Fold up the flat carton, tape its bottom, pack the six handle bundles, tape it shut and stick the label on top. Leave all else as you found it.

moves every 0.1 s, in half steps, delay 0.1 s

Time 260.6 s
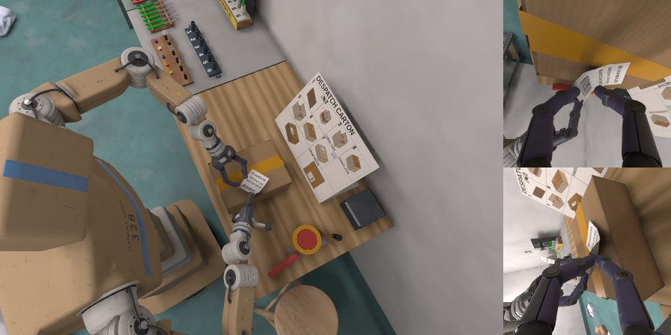C569 R507744317523548585488588454000t500504640i500510648e492709200 L498746332552573456564500576020t500519646i500482646e419678396

R492496511502522499500 L533492513503500501500
R494498510500524500500 L533492513
R494496510500524500500 L533492513
R492496511499524498500 L533492513
R492498511499524498500 L533494513500500500500
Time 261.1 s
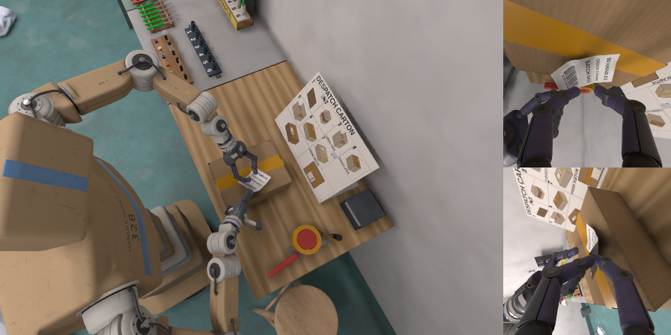C569 R506744320540547579479588458000t500504640i500510648e486717205 L508745335551574456565500576020t500519646i500482646e424676391

R493498508500520500500 L528494511
R495498504500512500500 L514494506
hold
hold
R497498499 L502510504500494500500t500497500i500502500
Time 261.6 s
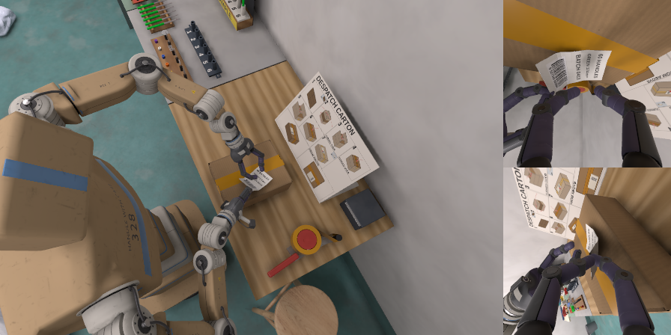C569 R506744321548548573474588460000t500504640i500510648e480723211 L513744337551574456565500576020t500519646i500482646e427675388

R497500499 L508524507500488500500t500496499i500505499
L511528510500484500500t500485494i500521492
L509528509502484499500t500494498i500507498
R496500500 L505524506501486497500t500488495i500517492
R496502500 L502522504499492498500t500507503i500491504
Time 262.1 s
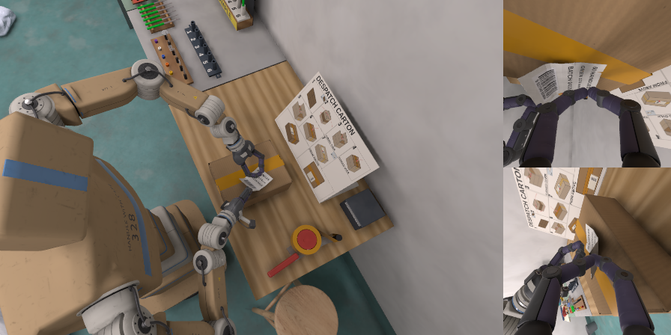C569 R506744321549547573474588460000t500504640i500510648e480723211 L515751340556574462556500583000t500509643i500494643e427679386

R496504500 L498520501500496500500
L497516499
R497500499 L496512497
L496510497500502500500
L500510496500512500500i500497501
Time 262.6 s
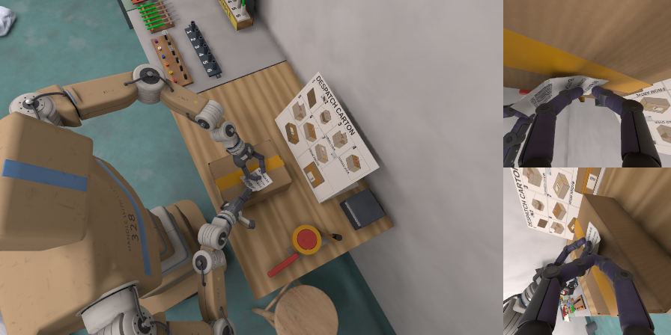C569 R505745321549547573474588460000t500504640i500510648e480723211 L516755340557574464554500584011t500515645i500487646e427683385

L505510493501522502500t500501501
L509510491501528502500
L510510489499530503500i500498501
L508510489499530503500t500498500i500505499
L507510488501528502500t500495498i500510496
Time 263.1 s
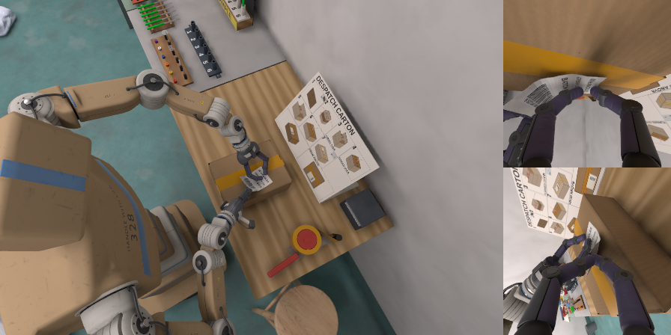C569 R505745321549547573474588460000t500504640i500510648e480723211 L518755339548573452570500571008t500512644i500487645e431681379

L503508488t500495498i500511496
L497506490500506500500t500499500i500505498
Lt500508504i500491504
Lt500510505
Lt500511505
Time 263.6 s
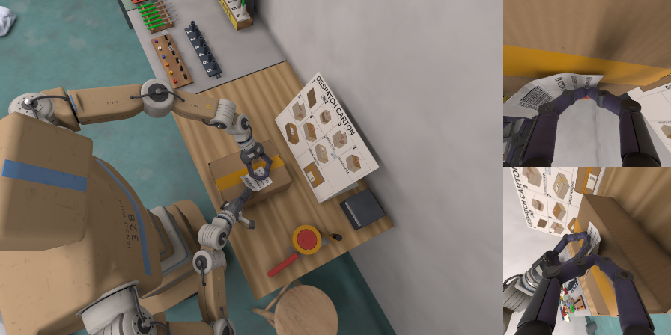C569 R505745321549547573474588460000t500504640i500510648e480723211 L520755337544573448577500564000t500509643i500492644e435681371

Lt500512505i500491503
Lt500512505i500491503
L497498499500500500500t500513505i500491503
Lt500513505i500492503
Lt500511503
